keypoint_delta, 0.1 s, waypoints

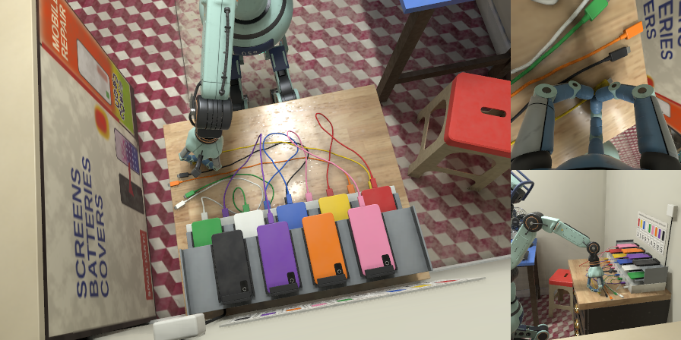R -226 1053 339, -30 95 -11, -72 -15 68, 3, tips 0 -13 132, 8 4 129, -6 4 132. Base. Camera 1054, -7 96 28, 100 7 0

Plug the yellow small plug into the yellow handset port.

R506464502498499503504501496t500505497i497498499m506496496 B500501500
